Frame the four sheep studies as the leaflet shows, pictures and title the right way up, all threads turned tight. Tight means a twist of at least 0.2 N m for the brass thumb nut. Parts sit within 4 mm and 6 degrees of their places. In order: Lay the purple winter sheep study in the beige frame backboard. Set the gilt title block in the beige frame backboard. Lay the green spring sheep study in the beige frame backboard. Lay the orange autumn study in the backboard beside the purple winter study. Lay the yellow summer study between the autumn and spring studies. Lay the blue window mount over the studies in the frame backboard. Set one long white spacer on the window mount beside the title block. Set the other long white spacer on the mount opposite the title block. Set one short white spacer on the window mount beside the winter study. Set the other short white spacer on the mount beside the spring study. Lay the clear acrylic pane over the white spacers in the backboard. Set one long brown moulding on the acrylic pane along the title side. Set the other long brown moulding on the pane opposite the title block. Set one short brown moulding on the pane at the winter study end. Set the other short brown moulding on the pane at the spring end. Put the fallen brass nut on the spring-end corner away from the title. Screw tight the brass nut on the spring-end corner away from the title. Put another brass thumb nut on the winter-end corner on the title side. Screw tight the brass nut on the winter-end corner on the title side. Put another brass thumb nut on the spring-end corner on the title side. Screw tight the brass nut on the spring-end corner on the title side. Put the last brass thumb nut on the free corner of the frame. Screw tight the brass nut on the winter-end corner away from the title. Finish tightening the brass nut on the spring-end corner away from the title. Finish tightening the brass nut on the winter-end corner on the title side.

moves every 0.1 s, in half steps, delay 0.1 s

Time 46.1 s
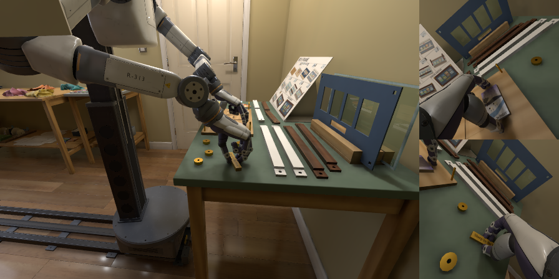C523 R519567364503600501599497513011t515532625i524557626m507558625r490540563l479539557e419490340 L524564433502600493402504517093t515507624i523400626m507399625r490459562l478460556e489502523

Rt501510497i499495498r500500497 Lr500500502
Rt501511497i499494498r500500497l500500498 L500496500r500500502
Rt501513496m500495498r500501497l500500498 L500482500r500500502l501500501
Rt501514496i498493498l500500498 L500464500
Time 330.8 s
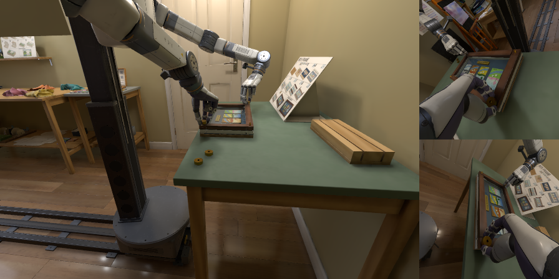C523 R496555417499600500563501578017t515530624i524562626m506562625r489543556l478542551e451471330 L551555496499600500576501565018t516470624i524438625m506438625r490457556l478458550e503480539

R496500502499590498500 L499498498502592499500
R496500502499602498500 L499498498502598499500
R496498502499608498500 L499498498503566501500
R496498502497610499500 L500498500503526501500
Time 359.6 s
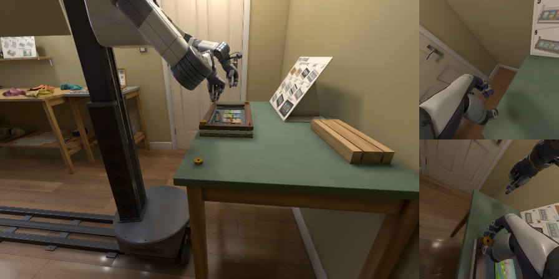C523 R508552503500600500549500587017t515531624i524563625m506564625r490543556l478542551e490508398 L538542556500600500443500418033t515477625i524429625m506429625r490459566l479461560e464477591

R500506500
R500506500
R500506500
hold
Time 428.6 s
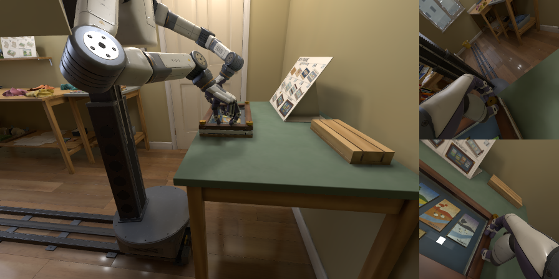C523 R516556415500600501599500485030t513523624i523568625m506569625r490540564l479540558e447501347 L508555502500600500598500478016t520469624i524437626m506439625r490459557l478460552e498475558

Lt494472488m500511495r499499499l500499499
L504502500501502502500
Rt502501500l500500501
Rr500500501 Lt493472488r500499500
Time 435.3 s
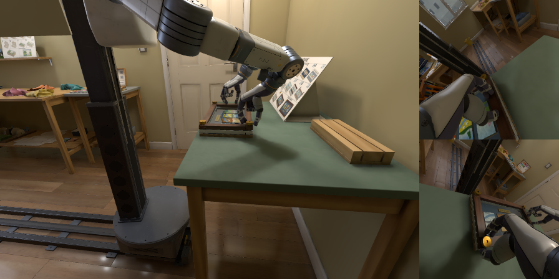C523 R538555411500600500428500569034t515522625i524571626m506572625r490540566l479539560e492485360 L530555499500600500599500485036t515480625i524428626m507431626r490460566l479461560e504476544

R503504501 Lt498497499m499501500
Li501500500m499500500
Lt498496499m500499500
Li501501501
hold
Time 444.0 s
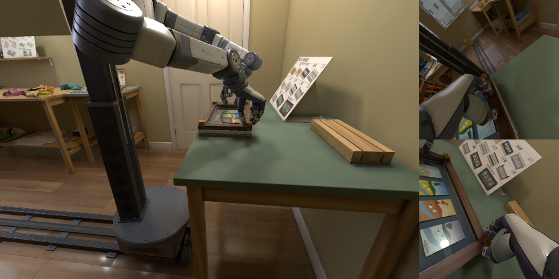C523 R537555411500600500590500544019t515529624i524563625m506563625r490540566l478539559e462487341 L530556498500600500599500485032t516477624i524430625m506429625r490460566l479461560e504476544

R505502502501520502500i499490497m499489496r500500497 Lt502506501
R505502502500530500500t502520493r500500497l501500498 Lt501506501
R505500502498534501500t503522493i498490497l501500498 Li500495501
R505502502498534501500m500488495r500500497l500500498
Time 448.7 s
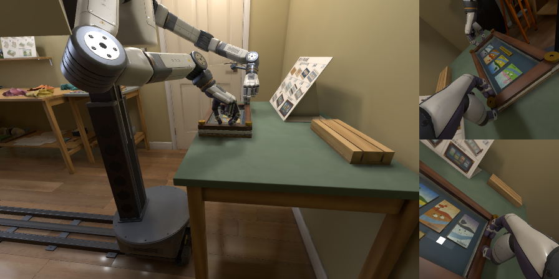C523 R516556415500600501599500484022t514529623i523565624m506567624r490541559l479540554e448501347 L551555496500600500522500598034t515478624i524429625m506429625r490460566l479461560e496479559

Rr500500503 L505500497501492502500
Rt502496502 L506500499500468500500
Rr500499502l501500501 L504500500500432500500e474486554
Rl501500501 L503498501500418500500e477466559
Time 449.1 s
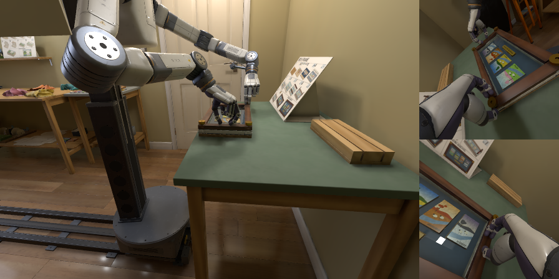C523 R516556415500600501599500484023t514528622i523565624m506567624r490541563l478539557e448501347 L551555495500600500512500599034t515478624i524429625m506429625r490460566l479461560e495479561

Ri500504501 L502498499500426500500
Rl500500501 L503502496500438500500
L503502496500444500500
Rr500500501 L504502498498446501500e486502516
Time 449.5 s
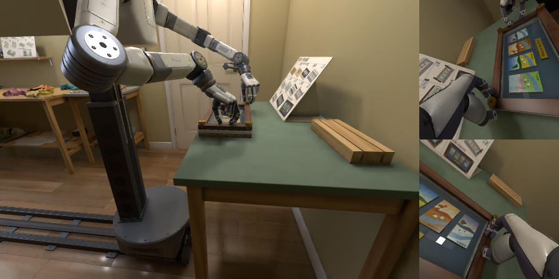C523 R516556415500600501599500484024t514528623i523567624m506568624r490540564l479539558e448501347 L551555496500600501459499591034t515478624i524429625m506429625r490460566l479461560e492472570

L501502497498444501500e469540514
L501504497500442500500e456568507
L506502499502438499500e451584496
L506502499502422499500e450598477
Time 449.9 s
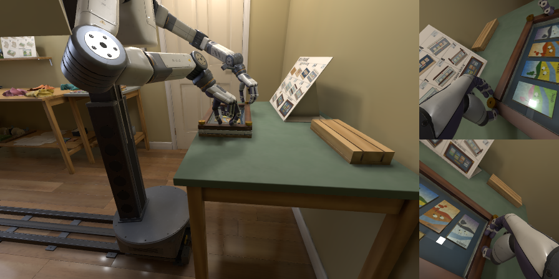C523 R516556415500600501599500484024t513528623i523567624m506568624r490540565l479539558e448501347 L551554495499600500426499567034t515478624i524429625m506429625r490460566l479461560e486478573

L504504500502404499500
L505506502502396499500
L506506499501400497500
L504506498502436499500
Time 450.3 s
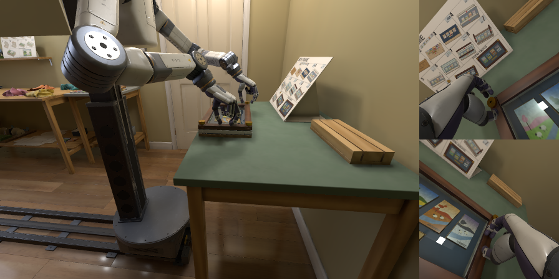C523 R516556415500600501599500484024t513528623i523567624m506568624r490540565l479539558e448501347 L551555496499600500400499509034t515478624i524429625m506429625r490460566l479461560e478496565

hold
L504504500503496501500
hold
hold
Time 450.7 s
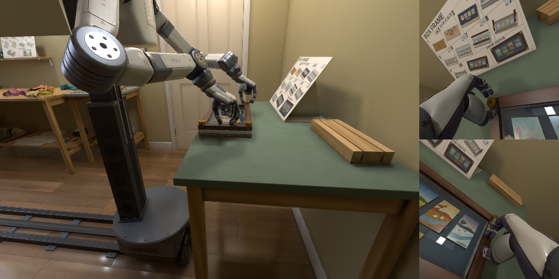C523 R516556415500600501599500484025t513528623i523567624m506568624r490540565l479539558e448501347 L551555496500600500402500480034t515478624i524429625m506429625r490460566l479461560e478501559

Lt500496500i500505500m500505500
hold
Lt500496500i500505500m500505500
Lt499496500i500505500m500505500
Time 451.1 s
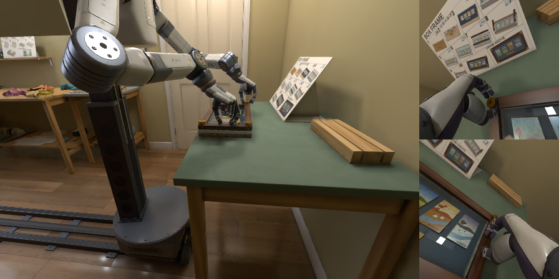C523 R516556415500600501599500484025t513528623i523567624m506568624r490540565l479539558e448501347 L551555495500600500402500480028t516475624i524432625m506432625r490460566l479461560e478501558

Lt499496500i500505500m500505500
Lt500499500i500505500m500505500
Lt500501500i500506500m500500499
Lt501489497i499505498m500505497r500500499l500500499
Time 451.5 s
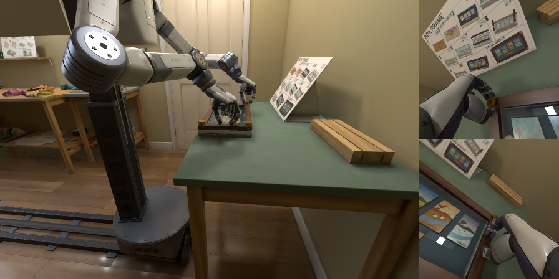C523 R516556415500600501599500484025t513528623i523567624m506568624r490540565l479539558e448501347 L551555495500600500402500480022t515474625i524438626m506437626r490460566l479461560e478501558

Lt502476492i498509496m499510495r500500497l501500497
Lt502475492i498509496m499511496
L502502499500506500500t502478493r500500497l501499497
L504502503500532500500t501480494r500500497l501500497e500480530
L504502503501560502500
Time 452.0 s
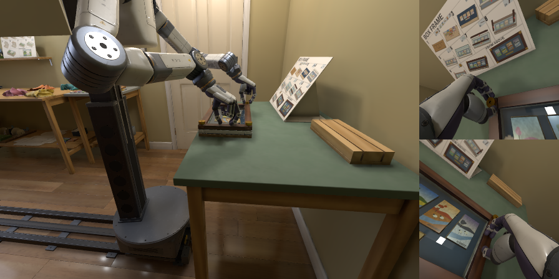C523 R516556415500600501599500484025t514528623i523567624m506568624r490540565l479539558e448501347 L551555495500600500402500482018t516471624i523439625m506437625r490460563l479461557e478501559

L504502503499574503500t500478493i499510497r500500497l500500498
L503502501498578501500t499475491i498513496m500510496r500500497l500500498
L503502501498578501500t498472489i498515495m500512495l500500498e514446540
L502504499499578503500t498472488i497516494r500499498l500499498
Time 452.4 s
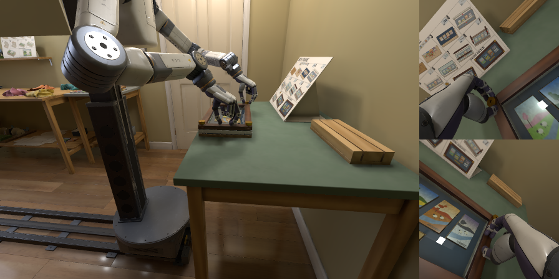C523 R516556415500600501599500484025t513528623i523567624m506568624r490540565l479539558e448501347 L551555496500600501405500531017t518470624i524438625m505439625r490460559l479461554e479493569

L503504501501574502500t498472489m500513494r500499498
L503502501498570501500t497473489
L504502500498548501500
L504502500498522501500t496473489r499499499l500499499
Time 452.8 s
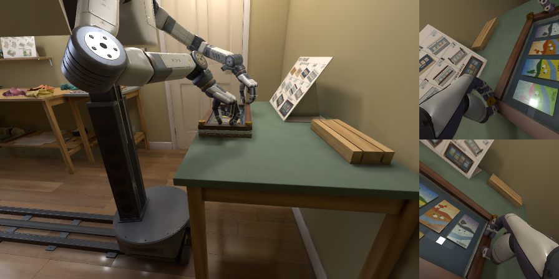C523 R516556415500600501599500484025t514528623i523567624m506568624r490540565l479539558e448501347 L551555496500600501435499576016t519469624i523437626m505439625r490459557l479460552e484482572

L504502500500506500500
hold
Lt494473489m501511495r500498499
hold
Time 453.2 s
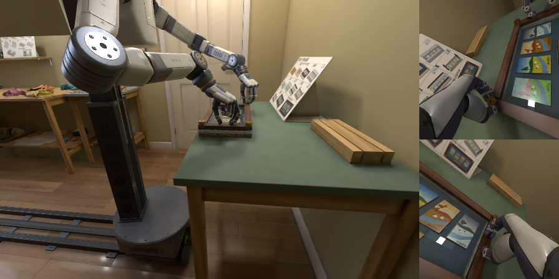C523 R516556415500600501599500484025t514528623i523567624m506568624r490540565l479539558e448501347 L551555496500600500442500581016t520469624i523438626m505440624r490458556l478459551e485481572

L503502501501520502500t493473489e513484495
L503504501501546502500
L502502499500548500500
L502502499498528501500t492473489
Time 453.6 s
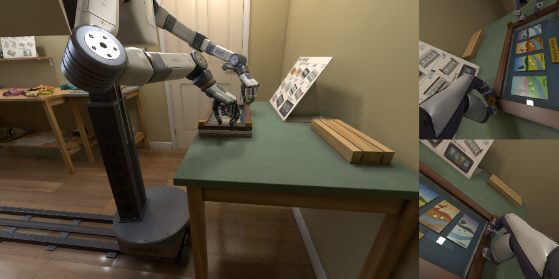C523 R516556415500600501599500484025t514528623i523567624m506568624r490540565l479539558e448501347 L551555496500600501454500589016t519470624i523437626m506439625r490457556l478459551e487479571

hold
hold
hold
L502502499503530501500t491473489
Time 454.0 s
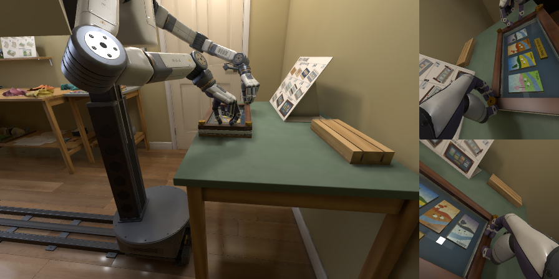C523 R516556415500600501599500484025t514528623i523567624m506568624r490540565l479539558e448501347 L551555496500600500465500594017t519469624i523437626m506439625r490457556l478459551e488480570

L502502499503558501500
L502502499501568502500
L502502499498566501500
L502502499498542501500
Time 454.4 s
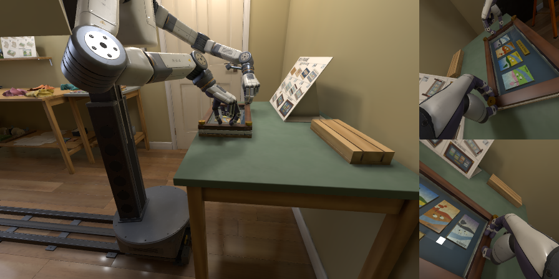C523 R516556415500600501599500484025t514528623i523567624m506568624r490540565l479539558e448501347 L551555496500600501496499600017t517470624i523437626m506439625r490457556l478459551e491481564

hold
Lt491473488m500511495
Lt500475490i498518493
Lt514477492i498518494m499512495
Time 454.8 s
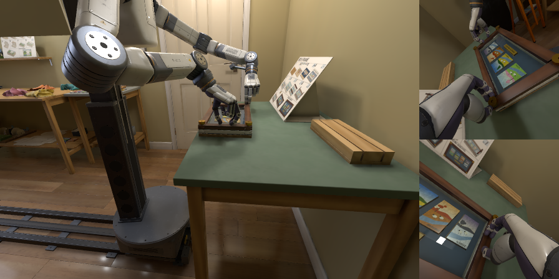C523 R517556415500600501599500484025t514528623i523567624m506568624r490540565l479539558e448501347 L552555495500600499514501599008t503463621i523438625m507442624r490457556l478459551e494482560

Lt512490497
Lt510497500i498510496m499507497r500501501l500500501
Lt507511505i499500499m499496500r500503503l500500503
L502504508503500501500t508525508i500490500m500487501r500504507l501502507
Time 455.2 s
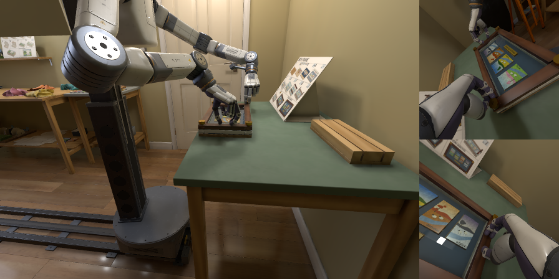C523 R516556415500600501599500484025t514528623i523567624m506569624r490540565l479539558e448501347 L551555495500600499515501599000t506449616i524441625m506444624r490457556l478459551e494482560

Lt508530509i501488501m500486501r500501506l501502505
Lt510533508i500488501r500500504l500501503
Lt511531505i500494500r500500502l500500502
Lt511523502i499499500r500500502
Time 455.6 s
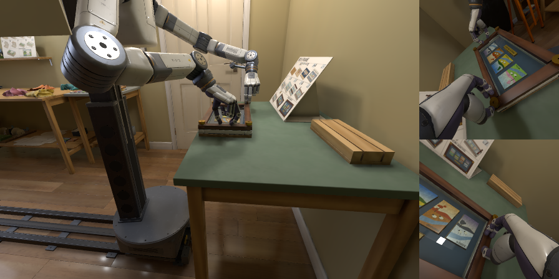C523 R516556415500600501599500484025t514528623i523568624m506569624r490540565l479539558e448501348 L551554496500600500515500599032t513476624i524429626m506429625r490460563l478461557e494481560

Lt502503500r500500502
Lt498493500r500500502l500500501
Lt496490500
Lt498493500r500500501
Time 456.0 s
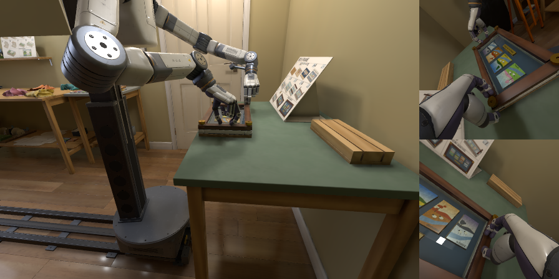C523 R516556415500600501599500484025t514528623i523568624m506569624r490540565l479539558e448501347 L551555496500600500515500599039t517483625i523429626m506429625r490460565l478461559e494482560

hold
hold
Lt500498500i500503500m500503500
Lt500495500i500506500m500505500
Lm500505500
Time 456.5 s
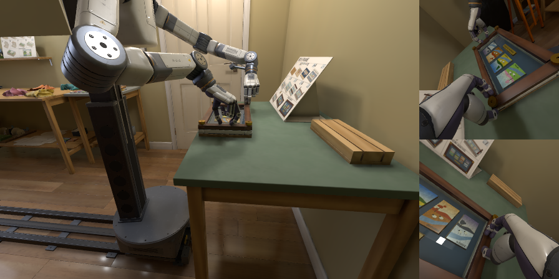C523 R516556415500600501599500484025t514528623i523568624m506569624r490540565l479539558e448501347 L551555496500600500515500599032t516477625i523430626m506430625r490460566l478461559e494482560

Lt499495500i500506500m500505500
Lt499495500i500506500m500505500
Lt500495500i500506500m500505500
Lt500500499i500501500m500505500
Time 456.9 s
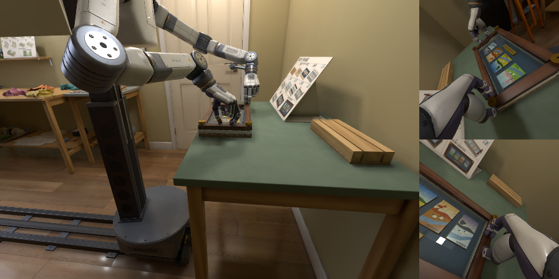C523 R516556415500600501599500484025t514528623i523568624m506569624r490540565l479539558e448501347 L551555496500600500515500599021t515472625i524436626m506437626r490460566l478461559e494482560

Lt500500499i500500499m500505500
Lt500495499i500505499m500501499
Lt501483496i499511497m500506497r500500499l501500499
Lt502474492i498515496m499509495r500500497l501500497
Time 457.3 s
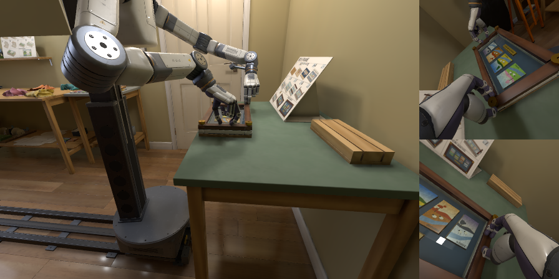C523 R516556415500600501599500484025t514528623i523568624m506569624r490540565l479539558e448501347 L551555496500600500515500599020t515472624i524437626m506439626r490460566l478461559e494482560

L502502499500510500500m499510495
L500502500500524500500t503476492i497515495r500500497
L500502500501532502500t504474490i497517493m500510495r500500497l501500498e518492475
L500502500501534502500t504470489i496519493m500511495l501499498
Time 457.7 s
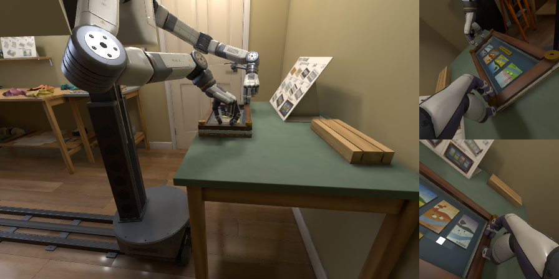C523 R516556415500600501599500484025t514528623i523568624m506569624r490540565l479539558e448501347 L551555496501600500526500597017t515470624i525437626m505441624r490460562l479460556e495482558

L500502500501534502500t503469487i496520492m500512494r500500497l500499498
L500502500501534502500m500511495r500500497l500500498
L498502501500534500500t500469487l500500498
L498502501500534500500r500499498l500499498
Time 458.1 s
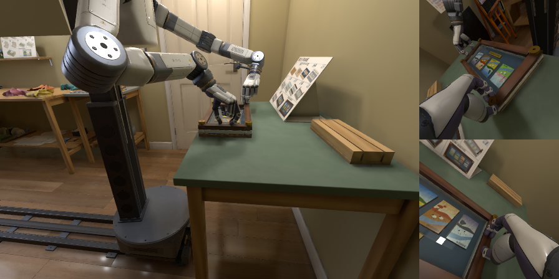C523 R517556415500600501599500484025t514528623i523567624m506569624r490540565l479539558e448501347 L551555496500600500548500588016t519470624i524437626m505441624r490460559l479460553e499481551

L500502500501536502500
L501502502501536502500t497469487r500499499l500499499
L499502503501524502500
L499502503503512501500t493469487m500509496r499499499l500499499
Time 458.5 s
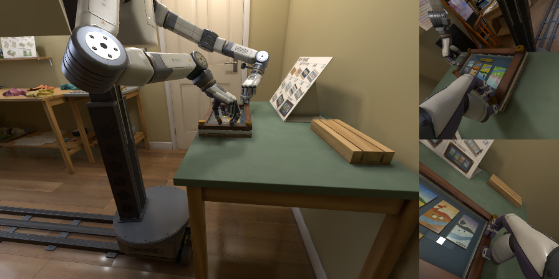C523 R517556415500600501599500484025t514528623i523567624m506569624r490540565l479539558e448501347 L551555495500600499568500574015t522470624i524437626m505443624r490459557l479459552e502480543

hold
Lt491469487r499499499
Lt496472489i497519493m500507496
R498510496 Lt496487496i499509497m501503498
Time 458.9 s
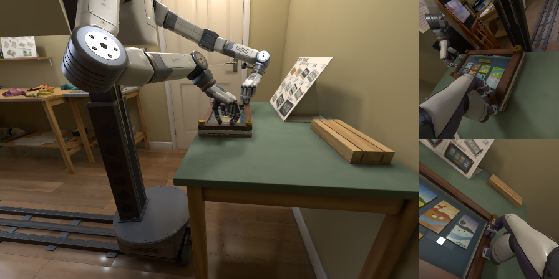C523 R517556415500600501599500484025t514528623i523567624m506569624r490540565l479539558e448501347 L551555495500600500569500572015t518470624i524436626m505443624r490458556l478458551e503480542

R498490496e505492493 Lt505501500i500499500m500499500
R496468497498494501500 Lt505503500i500498500m500497500
R493448499499486498500t500497500i500502500m500501500r500500501l500500501 L497498504t504505500i500496500m499495500
R486456503499474498500 L496482505t500509500i500493499m500488501r500500502l501502502
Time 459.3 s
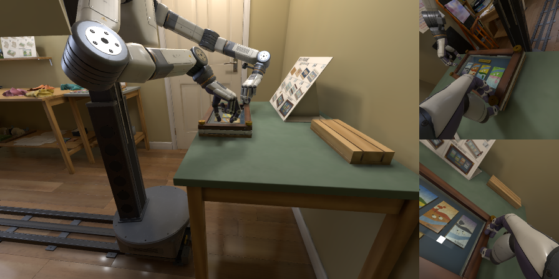C523 R516551414499600500599501487030t515525624i524570625m506570625r490540565l479539558e449499346 L551555495500600500570500572020t521472624i524434626m505441624r490458556l478458551e503480542

R480478506500462500500l500500501 L497460504500504500500t496507500m501486501r500502506l500501503
R478494505500454500500 L488460502500518500500t495503500i500497499m502489501l500501504e505476518
R479500502502454499500 L471476504500538500500t496499500m501497501r500501503l500501502e506480511
R478502500503454501500 L457492504500552500500t497498500i500501500r500500502l501502504e505490504
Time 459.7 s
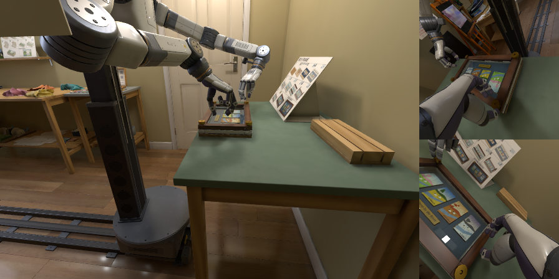C523 R512547416500600500599500516033t515523624i524571625m506571625r490540566l478539559e449490339 L549548496500600501576500565036t517479624i524428625m506427625r490460562l478459555e503477545

R477502503501454502500 L456500507500554500500m500502500r500500502l501501504
R478502505500454500500 L456504507501556502500l501501503
R478502505502454499500 L456504507501556502500r500500502l500500502
R479502502502456499500 L457504504501554502500r500500502
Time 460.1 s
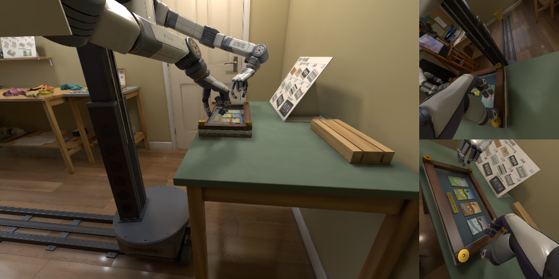C523 R507547416500600500588500548033t515523624i524571625m506571625r490540566l478539559e449480333 L539548498500600500596499529034t515477624i524429625m506429625r490460564l479461558e503475546

R479502502501456502500 L458504506501552502500l500500501
R479502502501454502500 L464512505501546502500e502496499
R477502503500454500500 L469520505500540500500
R478502505500454500500 L481528503500524500500
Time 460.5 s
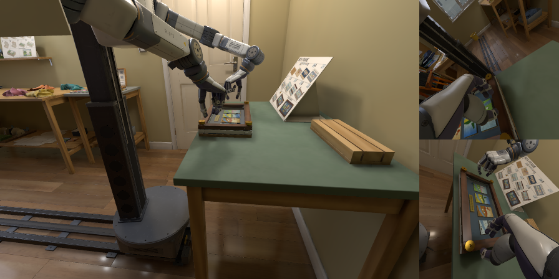C523 R502547417500600500567500575033t515523624i524571625m506571625r490540566l478539559e450472330 L531550499500600501600500492033t515477624i524429625m506429625r490460565l478461559e503475547

R478502505500454500500 L492532502501510502500
R479502502502456499500 L500530500
R479502502501456502500 L499522498
R483502502501464502500 L499518498
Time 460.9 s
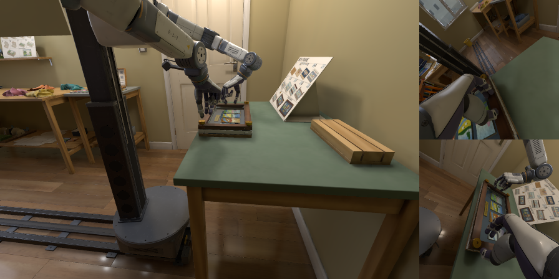C523 R497548418500600500539500592033t515523624i524571625m506571625r490540566l478539559e453468329 L529555499500600501599500484033t515476624i524429625m506429625r490460566l478461559e503477545

R488506504500474500500 L498524501t499501500
R495506503500486500500 L500526500
R501504502
R504502500501498502500 L500526500t499499500
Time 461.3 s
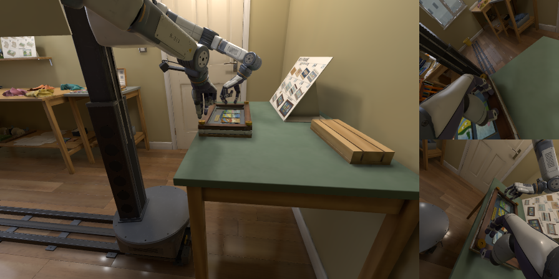C523 R494548418500600500523500597033t515523624i524571625m506571625r490540566l478539559e454467329 L529556499501600501599500484033t516477624i524429625m506430625r490460566l478461559e503478544

Lt500494499i499502500m500502500r500500499l501500499
Lt500490498i499505499m500504499r500500497l501500497
Lt500487497i499506499m500506498
Lm500505499r500500497
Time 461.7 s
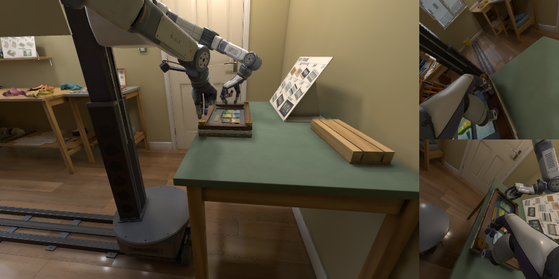C523 R494548418500600501523499597033t515523624i524571625m506571625r490540566l478539559e455467329 L529556499500600501599500484031t516476624i524429625m506432624r490460564l479461558e503478544

R503500501 Lt500490499m500502500r500500497l501500497
R502500499 Lt500499501i499504501m500499501
L504524500t500504502i499502501m500497501r500500497
L504524500t499507502i500501501l500499498
